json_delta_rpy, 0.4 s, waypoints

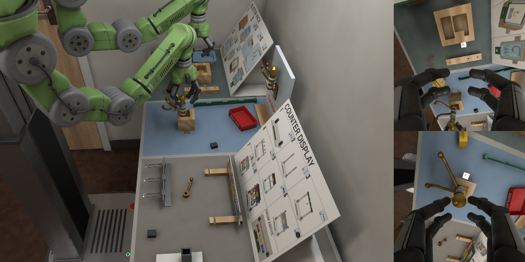R 421 134 149, 0 0 -100, 94 34 0, 31, tips 18 -24 146, 18 24 146, -18 23 146, -18 -23 146. L 485 386 190, 0 0 -100, 98 -20 0, 31, tips 18 24 130, 18 -24 131, -18 -24 131, -18 24 131. Base. Camera 423 -817 887, 3 72 -69, 100 -5 0

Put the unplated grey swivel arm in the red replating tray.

{"right": {"position": {"x": -0.1, "y": 0.5, "z": 0.1}, "rotation": {"roll": -0.1, "pitch": 0.1, "yaw": -0.5}, "grip": 0.18, "thumb": {"thumb_x": 0.0, "thumb_y": 5.1, "thumb_z": -1.0}, "index": {"index_x": 0.0, "index_y": -7.3, "index_z": -1.5}, "middle": {"middle_x": 0.0, "middle_y": -7.3, "middle_z": -1.5}, "ring": {"ring_x": 0.0, "ring_y": 7.3, "ring_z": -1.5}}, "left": {"position": {"x": 0.1, "y": 0.0, "z": 0.0}, "thumb": {"thumb_x": 0.0, "thumb_y": -0.5, "thumb_z": -0.6}, "index": {"index_x": 0.0, "index_y": -0.3, "index_z": 0.1}, "middle": {"middle_x": 0.0, "middle_y": -0.3, "middle_z": 0.1}, "ring": {"ring_x": 0.0, "ring_y": 0.3, "ring_z": 0.1}}, "base": {"forward": 0.1, "left": 0.0, "turn_left": 0.0}}
